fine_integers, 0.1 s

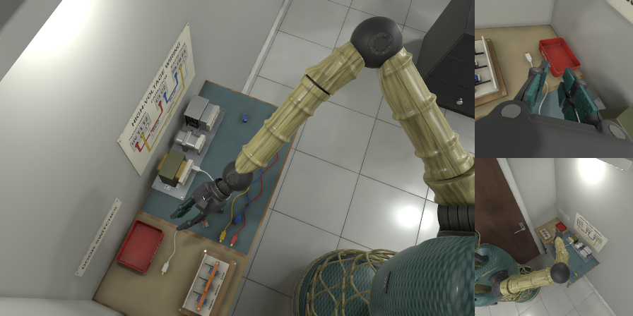R 798 30 111, 51 63 -59, 78 -63 0, 28. Camera 594 211 1229, 10 -36 -93, -94 -35 3
79848,2969,11133,-22524,-10798,-11505,2799

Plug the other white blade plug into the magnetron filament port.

80292,7870,10079,-20324,-12983,-10674,2800
